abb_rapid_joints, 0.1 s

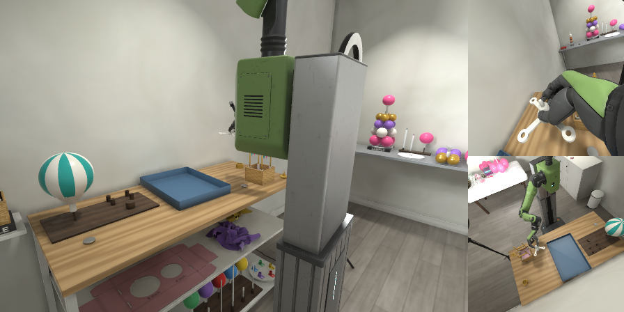R joints 14 48 113 -86 120, 560 -476 325, 80 -7 -60, -8 -100 1, 17, tips 15 29 124, 24 60 126, 6 61 125, -10 43 56. Torso joints 762. Base. Camera -290 590 521, 60 -76 -25, -78 -62 1
MoveAbsJ [13.6,47.6,113.4,-85.8,119.8], vmax, fine, tool0;
g_MoveTo 16.9;
Set_thumb [15.3,28.6,124.1];
Set_index [24.1,60.2,125.7];
Set_middle [6.1,60.8,125.3];
Set_ring [-10.2,43.2,56.0];
Set_torso [762.0];
Set_base [0.0,0.0,0.0];

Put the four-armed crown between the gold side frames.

MoveAbsJ [13.9,47.4,113.4,-86.1,119.6], vmax, fine, tool0;
g_MoveTo 1.9;
Set_thumb [17.1,47.9,118.2];
Set_index [22.1,49.9,122.3];
Set_middle [5.8,51.7,121.2];
Set_ring [-10.2,43.3,56.0];
Set_base [-3.5,0.1,-4.7];
